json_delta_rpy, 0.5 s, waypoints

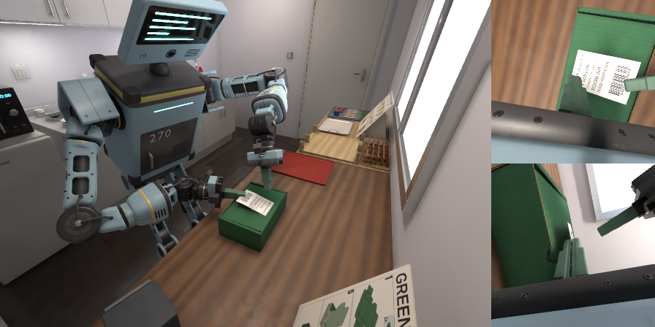R 471 15 99, 81 58 -9, 10 2 99, 0. L 555 50 154, 35 -27 -90, -93 -20 -31, 0. Base. Camera 879 -470 586, -55 68 -49, 78 63 0

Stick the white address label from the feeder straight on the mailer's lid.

{"right": {"position": {"x": 0.0, "y": -0.9, "z": -3.3}, "rotation": {"roll": 0.0, "pitch": 0.1, "yaw": 0.0}}, "left": {"position": {"x": 2.6, "y": -3.3, "z": -13.9}}, "base": {"forward": 0.1, "left": -0.1, "turn_left": 0.0}}
